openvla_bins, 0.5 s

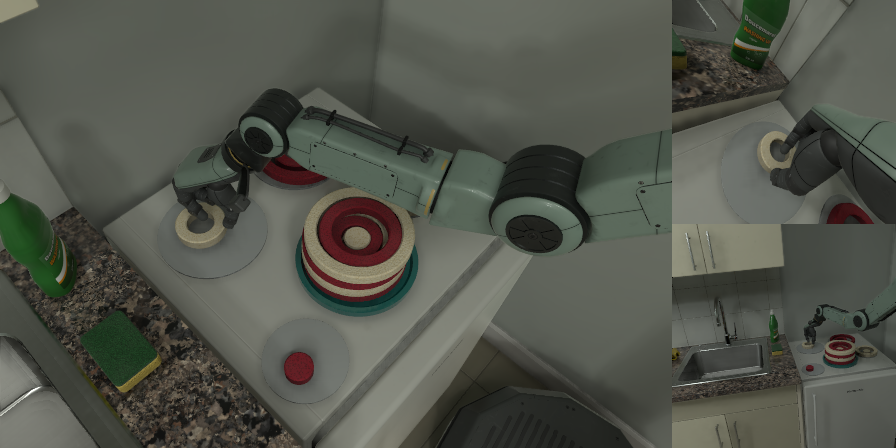R -203 -12 870, 0 59 81, -94 -27 20, 15, tips 19 33 149, 20 80 150, 8 52 90, -13 48 80. Base. Camera 1614, 3 -58 -81

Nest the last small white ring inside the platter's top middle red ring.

126 138 144 128 128 128 31 128 128 128 128 128 128 128 128 128 128 128 128 128 128 128
